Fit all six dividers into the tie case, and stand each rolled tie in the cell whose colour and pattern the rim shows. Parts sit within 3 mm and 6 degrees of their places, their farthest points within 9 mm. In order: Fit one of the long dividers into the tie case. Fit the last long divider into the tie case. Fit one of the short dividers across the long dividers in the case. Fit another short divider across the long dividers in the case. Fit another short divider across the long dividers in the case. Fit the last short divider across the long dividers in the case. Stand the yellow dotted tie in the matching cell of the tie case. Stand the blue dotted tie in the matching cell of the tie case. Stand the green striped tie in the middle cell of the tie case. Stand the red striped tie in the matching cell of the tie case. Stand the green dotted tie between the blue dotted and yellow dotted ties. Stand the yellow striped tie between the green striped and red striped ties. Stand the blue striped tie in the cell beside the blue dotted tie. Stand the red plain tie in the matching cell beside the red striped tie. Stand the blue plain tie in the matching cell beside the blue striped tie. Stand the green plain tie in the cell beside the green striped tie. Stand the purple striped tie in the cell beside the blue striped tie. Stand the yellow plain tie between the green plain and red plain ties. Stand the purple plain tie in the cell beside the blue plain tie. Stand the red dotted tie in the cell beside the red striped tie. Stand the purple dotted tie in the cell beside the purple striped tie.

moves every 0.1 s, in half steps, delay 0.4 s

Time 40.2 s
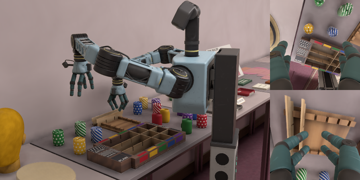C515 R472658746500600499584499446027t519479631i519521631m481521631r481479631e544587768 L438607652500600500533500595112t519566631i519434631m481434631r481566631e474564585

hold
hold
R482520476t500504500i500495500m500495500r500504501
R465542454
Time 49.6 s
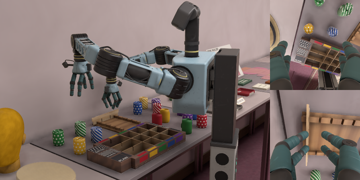C515 R464658755501600499580499440026t519479631i519521631m481521631r481479631e538588765 L438607652500600500533500595112t519566631i519434631m481434631r481566631e474564585

hold
hold
hold
R502498496
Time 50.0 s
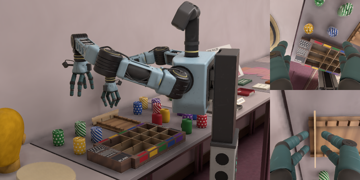C515 R462658760500600500576500435026t519479631i519521631m481521631r481479631e538588764 L438607652500600500533500595112t519566631i519434631m481434631r481566631e474564585

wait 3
R483520475t500505500i500496500m500496500r500505500 L499518496500484500500t500494500i500506500m500506500r500494500
R465542454500500497500 L497540492500466500500t500488500i500512500m500512500r500488500
R457562444t500505500m500496500r500505500 L493566488500444500500t500488500i500512500m500512500r500488500
R462564454t500505500i500496501m500496500r500505500 L491586482500428500500t500489500i500511500m500511500r500489500
R478550469t500505500i500496501m500496500r500505500 L491596482500418500500t500489500i500511500m500511500r500489500
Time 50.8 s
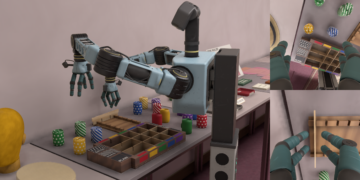C515 R462658759499600500576501435026t519479631i519521631m481521631r481479631e538588764 L438607652500600500533500595112t519566631i519434631m481434631r481566631e474564585

R492530486t500505500i500496500m500496500r500505500 L494600482501414502500t500489500i500511500m500511500r500489500
R499514496t500505500i500495500m500496500r500505500 L492600483501412502500t500494500i500506500m500506500r500494500
Rt500505500i500495500m500496500r500505500 L492602483501412502500t500496500i500507500m500507500r500493500
Rt500505500i500495500m500496500r500505500 L491604482500412500500t500497500i500503500m500503500r500497500e493532498
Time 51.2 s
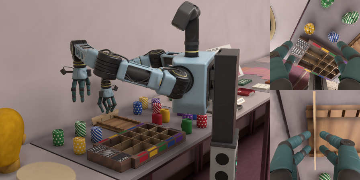C515 R456666752501600500576499435016t519485631i519517631m481517631r481484631e530592758 L437616650500600500508500600091t519553631i519446631m481446631r481554631e474567583

R502498499t500505500i500495500m500496500r500505500 L491602482500412500500t500499500i500501500m500501500r500499500e494530499
Rt500501500i500499500m500496500r500505500 L491596482500418500500t500493500i500510500m500510500r500490500
R504494499t500502499i500498499m500499500r500501499 L492588483501424502500t500499500i500502500m500502500r500498500
R504470499t500507496i500489495m500491496r500509495 L493576485501434502500t500494499i500509499m500509499r500491499
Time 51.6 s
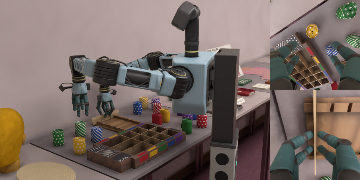C515 R455670751501600500576499435005t519491631i519512631m481513631r481489631e528595756 L435633648500600500460500592073t519544631i519455631m481455631r481545631e473573581

R505444494500498500500t500513494i500481491m500483492r500517491e501470504 L496564488501444502500t500502500i500498500m500498500r500502500
R511424469500488500500t500516492i500476487m500478488r500522488 L497540492500462500500
R521420436500474500500r500520489 L499520496i500496500m500496500r500504500
R533438399502460499500t500514493
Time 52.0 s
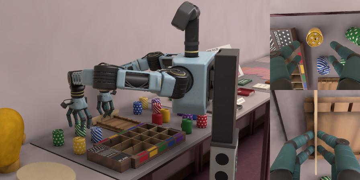C515 R454670751501600500576500435002t519493632i519511632m481511631r481493632e528595756 L433649645500600500423500563061t519539631i519461632m481461632r481539632e472578580

R543462369502448499500
R548484349502440499500
R551494340502436499500
R551498337502434499500
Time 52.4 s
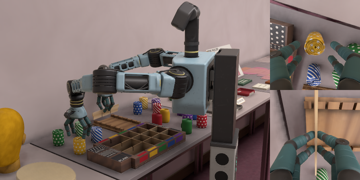C515 R455660747500600500580500440000t519495631i519509631m481509631r481494630e530589758 L432657644500600500409500542064t519540631i519460631m481460631r481540631e471581580

R551500337500434497500
R553500339500434497500
R553500339502434499500e448496436
R553500339500434500500e448496429
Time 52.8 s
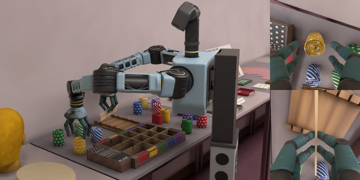C515 R462656725500600502594501466000t519495631i519509631m481509631r481494630e529586757 L432657643500600500409500541065t519541631i519459631m481459631r481541631e471582581

R553500339500436500500e447498417
R553500339500436500500e447498405
R551500340500436500500e450504395 L503500500
R552500341500436500500
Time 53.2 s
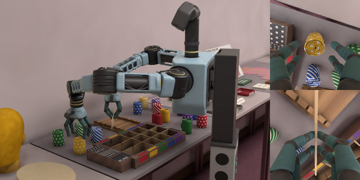C515 R470656699500600504600500502000t519495631i519509631m481509631r481494630e523585750 L432657643500600500409500541065t519541631i519459631m481459631r481541631e471581581

R550500345500438500500
R547500358501442502500
R544500373500448503500
R536504396498458501500
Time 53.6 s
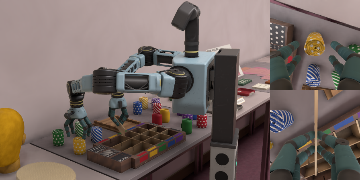C515 R477656673499600505593500538000t519495631i519509631m481509630r481494630e514584736 L432658643500600500409500541065t519541631i519459631m481459631r481541631e471582581

R529508420498466501500
R519508450
R510504474
R504500492498496501500
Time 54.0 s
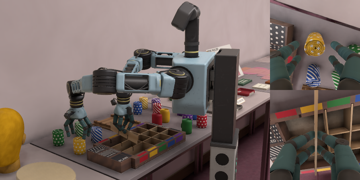C515 R484656649497600505575499566000t519495631i519509631m481509630r481494630e509585717 L432658643500600500409500541065t519541631i519459631m481459631r481541631e471582581

hold
hold
hold
hold
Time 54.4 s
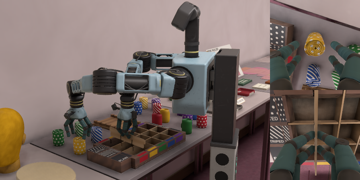C515 R488657638496600504565499576000t519495631i519509631m481509630r481494630e508587708 L432658643500600500409500541065t519541631i519459631m481459631r481541631e471582581

R504500502
R504500505 L506496501
hold
hold
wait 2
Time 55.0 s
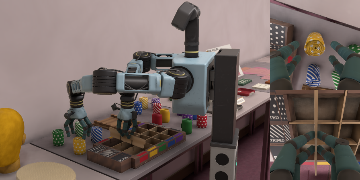C515 R488657638496600504564500577000t519495631i519509631m481509630r481494630e508587708 L432658643500600500409500541065t519541631i519459631m481459631r481541631e471582581

R503514500506500498500
R502530499509500495500
R502542499509500495500
R502542499
R504534499
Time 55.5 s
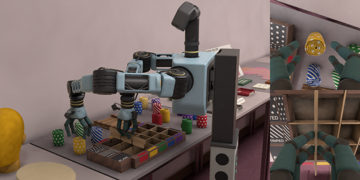C515 R488657638496600504564500577000t519495631i519509631m481509630r481494630e508587709 L432657643500600500409500541065t519541631i519459631m481459631r481541631e471581580

R504522499
R506516501498500497500
R506516501496500495500
R504522502495500494500
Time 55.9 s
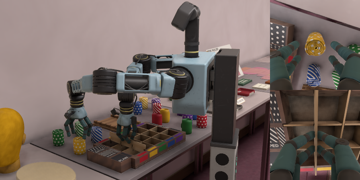C515 R487663638498600508564495577000t519495631i519509631m481509630r481494630e508589705 L432657643500600500409500541065t519541631i519459631m481459631r481541631e471581580

R500524503494500495500
R500526503494500495500
R501526504
R502518503498500497500
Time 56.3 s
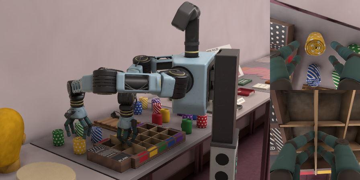C515 R488667638500600507564495577000t519495631i519509631m481509630r481494630e508591705 L432657643500600500409500541065t519541631i519459631m481459631r481541631e471581580

hold
hold
hold
Rt500510495i500482491m500484492r500514493 L501520504t500496500i500505500m500505500r500495500
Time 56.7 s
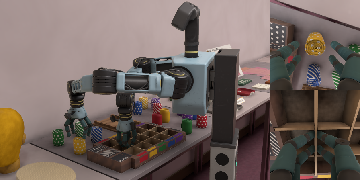C515 R487671638502600504564495577000t519495631i519509631m481509630r481494630e508594706 L432657643500600500409500541065t519541631i519459631m481459631r481541631e471581580

Rt500503499i500494498m500494498r500505498 L500540507
R501502502t500499500i500501500m500501500r500499500 L500550507t500496500r500495500
R501498502t500497500i500503500m500503500r500497500 L502544506t500495500i500505500m500505500r500495500
R503480500t500495500i500505500m500505500r500495500 L502528503500500503500t500495500i500505500m500505500r500495500
R503458508500502500500t500481500i500517500m500518500r500482500 Lt500495500i500505500m500505500r500495500
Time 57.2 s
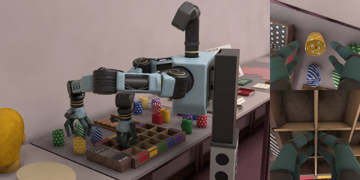C515 R487671638503600504564495577000t519495631i519509631m481509630r481494630e508595706 L432658643500600500409500541064t519540631i519460631m481460631r481540631e471582581

R506442538498512501500t500471500i500528500m500529500r500471500 Lt500495500i500505500m500505500r500495500
R510442578498524501500t500471500i500526500m500527500r500471500 Lt500495500i500505500m500505500r500495500
R513456619498538501500m500517500 Lt500494500i500505500m500505500r500495500
R514472646500548500500 Lt500494500i500505500m500505500r500495500
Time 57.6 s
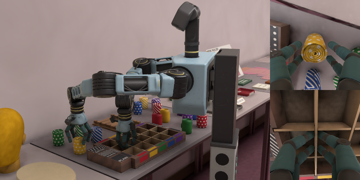C515 R487671638503600504564495577005t519491631i519512631m481512631r481491631e508595706 L432665644500600500409500541053t519534631i519465631m481465631r481534631e470585583

R515484660500552500500 Lt500494500i500506500m500506500r500495500
R516492665500554500500 Lt500494500r500494500
R517494666500554500500 Lt500494500i500506500m500506500r500494500
R518496668500554500500 L504496499t500493499i500506499m500506499r500494499
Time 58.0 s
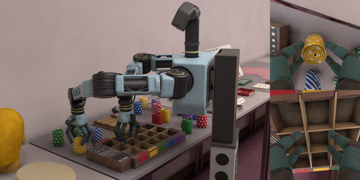C515 R488662647503600503571496570060t519461631i519538632m481538631r481463631e508589717 L432666644499600500409499541043t519529632i519470631m481470631r481529631e470585583

R518496668502556499500 L503480500t500493499i500507499m500506499r500494499
R518494668502556499500 L503462500t500493499m500507499r500494499
R518494665502556499500e614490602 L503436500t500493499
R520496667501554502500e617494587 L503424500t500498500i500506500r500494500
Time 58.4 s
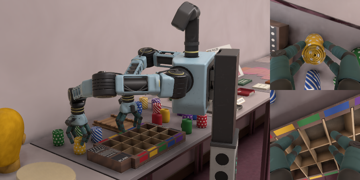C515 R490660673502600501589497546066t519459631i519541631m481540631r481459631e517586741 L432666644499600500409499541035t519524632i519473632m481474632r481525632e470585582

R517496666501554502500 L502436499m500506500
R518496668501556502500 Lt500500499i500507499r500494499
R518496668503556500500 L502486499i500508499m500506499r500493499
R517496666503556500500 Li500508499m500508499r500493499
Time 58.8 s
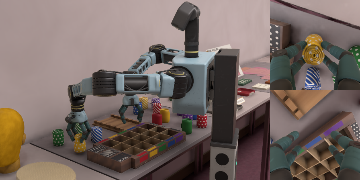C515 R493659700503600500598497517066t519459631i519541631m481540631r481459631e533585761 L432661644499600500409499541028t519520632i519475632m481477632r481522631e471583581

R517496666503554500500 Li500508499r500493499
R517496666503554500500 Lt500499500i500508499m500508499r500495499
R518494668503554500500 Li500508499m500503499r500497499
R518494665503554500500 Lt500496499i500507498m500507498r500493498
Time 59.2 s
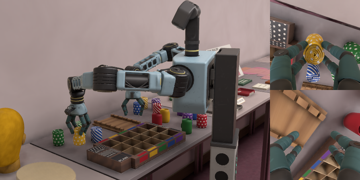C515 R496658726501600499599498487066t519459631i519541631m481540631r481459631e554585772 L432653644499600500409499541027t519521632i519478632m481478632r481520632e471579581

R517496656503552500500 Lt500494498i500508497m500508497r500491497
R516496642503548500500
R513496621503542500500
R511496600504534502500
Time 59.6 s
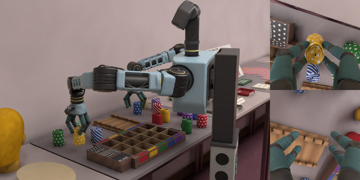C515 R498658753501600499591499458066t519459631i519541631m481540631r481459631e569586776 L432653644499600500409499541025t519522632i519481632m481481632r481520632e471579581

R509496564
R506498534503510500500
hold
hold
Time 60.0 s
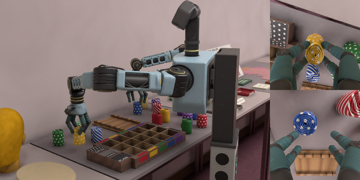C515 R500657777500600499576499435066t519459631i519541631m481540631r481459631e575587776 L432653645499600500409499541022t519521631i519482632m481482631r481519632e471579581

hold
hold
hold
R502498496 L502498496
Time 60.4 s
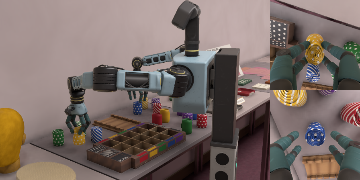C515 R501657785500600500570500428066t519459631i519541631m481540631r481459631e576587776 L432653645499600500409499541022t519521631i519482632m481482631r481518632e471579581

hold
hold
R502498496
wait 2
R503520498t500505500i500495500m500495500r500505500 L516486501500502500500
R505540496 L534472504500506500500
R506548495500502500500r500505500 L561466511500510500500
R505542496t500505500i500495500m500495500r500505500 L585470518500514500500
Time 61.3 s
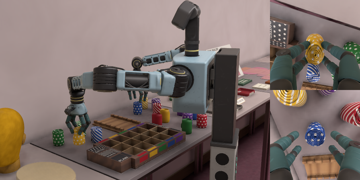C515 R501657785500600500570500428066t519459631i519541631m481540631r481459631e576588776 L432653644499600500409499541022t519521631i519482632m481482631r481518632e471579580

R503526498t500505500i500495500m500495500r500505500 L601478523500516500500
Rt500505500i500495500m500495500r500505500 L609484524500518497500
R500504497t500505500i500495500m500495500r500505500 L614488526500518497500
Rt500505500i500495500m500495500r500505500 L616492527500518497500
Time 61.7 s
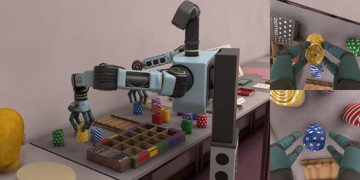C515 R502663784500600500569500428057t519463631i519537631m481536631r481464631e576588776 L438650646499600500411499545022t519521631i519482632m481482631r481518632e472578579

Rt500505500i500495500m500495500r500505500 L616494527500518497500
Rt500505500i500495500m500494500r500505500 L616498527500520497500e497486522
Rt500505500i500494500m500494500r500505500 L611508526499518498500
Rt500505500i500494500m500494500r500505500 L600524522500516500500
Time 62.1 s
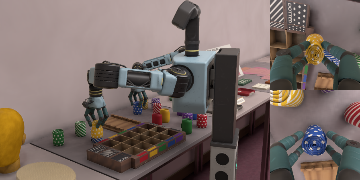C515 R502666784500600500569500428046t519469631i519531631m481531631r481469631e575589776 L455647650499600500415499553022t519521631i519482632m481482631r481518632e473575577

Rt500506500i500494500m500494500r500505500 L571546514
R502496499t500506500i500494500m500494500r500505500 L539564505502506499500
R500480497t500506500i500493500m500493500r500505500 L516570501
R500460497t500506499i500493499m500493499r500506499 L503566498
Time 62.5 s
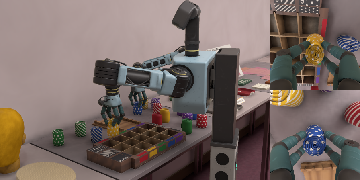C515 R502666784500600500569500428036t519474631i519527632m481526632r481473631e575589776 L473647654499600500421500561022t519521631i519482632m481482631r481518632e473573579

R500436497t500507500i500492499m500492499r500506500 L502556499
R503422498i500492499m500492499r500506500 L502544496
R503436498t500507500m500492499r500506500 L503528498
Rt500508499i500492499m500492499r500507499
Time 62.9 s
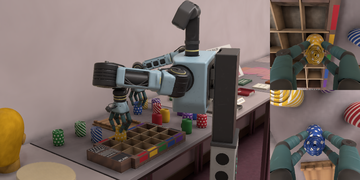C515 R502664784500600500569500428027t519479632i519523632m481522632r481476632e575589776 L480657656500600500423500564022t519521631i519482632m481482631r481518632e471576584

Rt500503499i500492499m500492499r500508499
Ri500496499m500494499r500508499 L500500497
Rm500497499r500508499
Rt500507498i500492497m500492497r500506498
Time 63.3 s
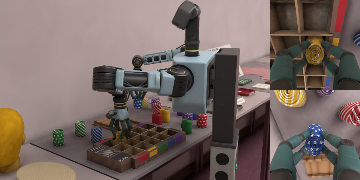C515 R502654784500600500569500428020t519483633i519519632m481518632r481478632e577587776 L480664656500600500423500564022t519521631i519482632m481482631r481518632e470580585

R501496479t500508498i500490497m500490497r500507497 Lt500498500i500504499m500504499r500495499
R502492443500498500500r500507497 L500498497t500507501i500493500m500493500r500506500
R503490402500496500500i500491497m500491497 Lt500517500i500481500m500481500r500518500
R503488366 Lt500519499i500478499m500478499r500522499
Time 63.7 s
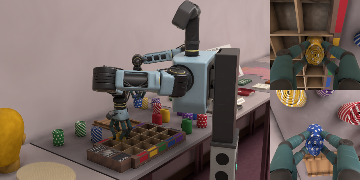C515 R502653784500600500569500428020t519483632i519519633m481518633r481481633e577587776 L480664656500600500423500564022t519520631i519483631m481482631r481518632e470581585

R505486345500494500500 L500498497t500515499i500481499m500482499r500519499
R505486332e468490497 L502496499i500490499r500510499
R504486328498494501500e449488496 L502484499t500502500
R506486327e434482493 L503462498
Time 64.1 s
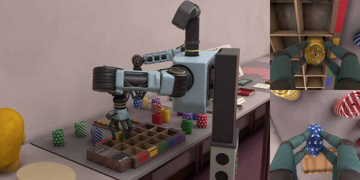C515 R501652775500600500570500429016t519486632i519517632m481516632r481482632e578587776 L480664656500600500423500564042t519531632i519473632m481473632r481527632e470580585

R506486327497494500500e419486489 L488442507502490499500e505472494
R506486327e404486483 L462430526506470495500
R506486327499494498500e389484474 L429440552512444493500
R506488327 L400464577518418491500
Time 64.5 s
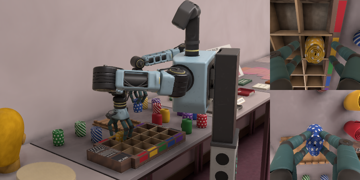C515 R501650749500600501572501430015t519486632i519517632m481515632r481482632e574586776 L480663656500600500423500564066t519541631i519459631m481459631r481541631e470580585

R504488328497494500500 L379488593522402493500
R504488328497494500500 L370502600525394496500
R505498332497494500500 L368510601526392500500e493520573
R507514341 L370512603526390505500
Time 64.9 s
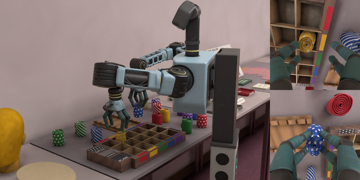C515 R502648721500600501574501432015t519486632i519517632m481515632r481482632e559584774 L473653661502600504413500549066t519541631i519459631m481459631r481541631e471576585

R507540374497496500500 L373512600526394508500
R505570421 L381510594524400512500
R505584464 L395508586521410514500
R504584489 L412506575518424514500
